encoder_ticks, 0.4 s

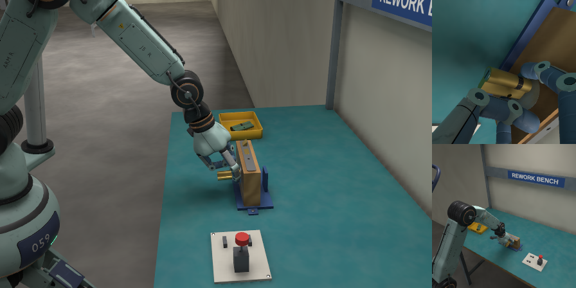R joints -22 18 112 -7 18 5, 471 206 55, 32 16 -93, 86 35 36, 45, tips 0 29 102, 28 15 147, -27 15 146. Torso joints 174. Base. Camera 747 -661 577, -30 85 -43, 95 32 -3
1795,2253,3328,1970,2257,2100,45,0,29,102,28,15,147,-27,15,146,174,0,0,2048

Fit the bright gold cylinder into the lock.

1796,2249,3333,1970,2259,2100,46,0,28,102,28,15,147,-28,16,147,174,0,0,2048
